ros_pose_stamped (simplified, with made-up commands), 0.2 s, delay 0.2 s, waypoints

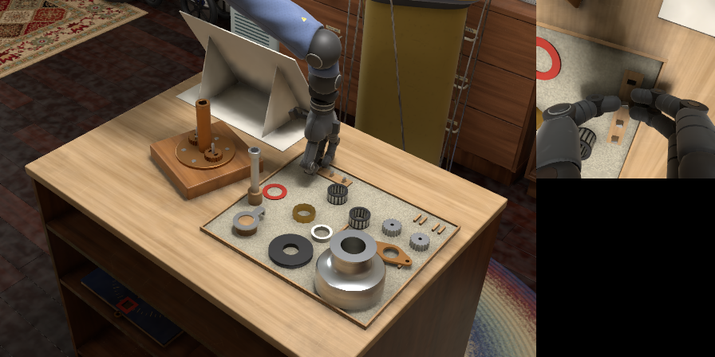R 599 -199 17, 2 -2 -100, -96 28 -2, 13, tips 0 -18 159, 15 17 160, -15 16 160. Base. Camera 2101 -9 1175, -77 -16 -62, -21 98 0
pose: {position: {x: 0.5994, y: -0.1987, z: 0.0173}, orientation: {x: -0.600, y: 0.800, z: -0.013, w: 0.001}}
gripper: {position: 0.0126}
thumb: {thumb_x: 0.0000, thumb_y: -0.0185, thumb_z: 0.1588}
index: {index_x: 0.0152, index_y: 0.0168, index_z: 0.1601}
middle: {middle_x: -0.0152, middle_y: 0.0164, middle_z: 0.1602}
base: {forward: 0.0000, left: 0.0000, turn_left: 0.000}

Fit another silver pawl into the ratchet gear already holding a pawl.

pose: {position: {x: 0.5994, y: -0.1988, z: 0.0180}, orientation: {x: -0.596, y: 0.803, z: -0.010, w: 0.000}}
gripper: {position: 0.0064}
thumb: {thumb_x: 0.0000, thumb_y: -0.0142, thumb_z: 0.1573}
index: {index_x: 0.0152, index_y: 0.0134, index_z: 0.1587}
middle: {middle_x: -0.0152, middle_y: 0.0129, middle_z: 0.1588}
